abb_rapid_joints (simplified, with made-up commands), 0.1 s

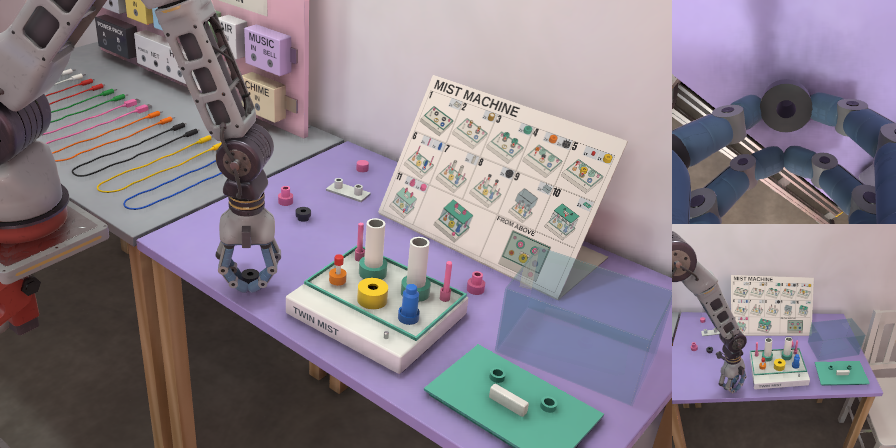R joints 62 33 126 0 22 -18, 505 -381 791, 0 1 -100, 71 -70 -1, 25, tips 18 -19 146, 18 22 147, -18 6 142, -18 -7 142. Torso joints 363. Base. Camera -265 -1258 1634, 64 56 -53, 67 -74 3
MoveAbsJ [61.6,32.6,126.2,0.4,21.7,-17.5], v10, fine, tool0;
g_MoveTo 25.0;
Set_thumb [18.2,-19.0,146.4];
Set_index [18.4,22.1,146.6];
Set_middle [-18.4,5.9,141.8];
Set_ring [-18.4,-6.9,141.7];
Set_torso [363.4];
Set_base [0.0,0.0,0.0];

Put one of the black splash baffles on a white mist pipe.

MoveAbsJ [62.8,31.8,120.3,0.3,28.6,-18.6], v300, fine, tool0;
g_MoveTo 10.1;
Set_thumb [18.2,-6.0,142.3];
Set_index [18.4,2.5,139.7];
Set_middle [-18.4,2.9,140.8];
Set_ring [-18.4,-3.2,140.8];
